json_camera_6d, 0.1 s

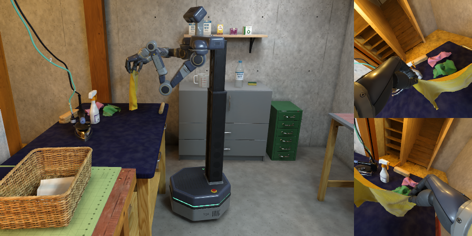R -315 -343 2140, -17 98 -11, -98 -18 -6, 0, tips 13 40 126, 21 50 125, 4 50 127, -13 47 121, -27 49 109. L -320 -326 1914, -22 87 45, 97 22 4, 0, tips 15 -40 126, 21 -51 126, 4 -50 126, -13 -47 122, -27 -49 109. Base. Camera 1511, 0 -95 -32
{"right": {"position": [-0.315, -0.343, 2.140], "rotation": [0.078, -0.094, -0.992, -0.982, -0.180, -0.061], "gripper": 0.000, "thumb": [0.013, 0.040, 0.126], "index": [0.021, 0.050, 0.125], "middle": [0.004, 0.050, 0.127], "ring": [-0.013, 0.047, 0.121], "little": [-0.027, 0.049, 0.109]}, "left": {"position": [-0.320, -0.326, 1.914], "rotation": [0.065, -0.443, 0.894, 0.974, 0.223, 0.040], "gripper": 0.000, "thumb": [0.015, -0.040, 0.126], "index": [0.021, -0.051, 0.126], "middle": [0.004, -0.050, 0.126], "ring": [-0.013, -0.047, 0.122], "little": [-0.027, -0.049, 0.109]}, "base": [0.000, 0.000, 0.000]}

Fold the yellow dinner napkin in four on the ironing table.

{"right": {"position": [-0.312, -0.359, 2.147], "rotation": [0.107, -0.001, -0.994, -0.979, -0.174, -0.105], "gripper": 0.000, "thumb": [0.017, 0.061, 0.118], "index": [0.020, 0.038, 0.121], "middle": [0.005, 0.042, 0.123], "ring": [-0.013, 0.047, 0.121], "little": [-0.027, 0.049, 0.109]}, "left": {"position": [-0.318, -0.317, 1.922], "rotation": [0.122, -0.470, 0.874, 0.974, 0.226, -0.015], "gripper": 0.000, "thumb": [0.017, -0.059, 0.119], "index": [0.020, -0.039, 0.122], "middle": [0.005, -0.046, 0.124], "ring": [-0.013, -0.047, 0.122], "little": [-0.027, -0.049, 0.109]}, "base": [0.000, 0.000, 0.000]}
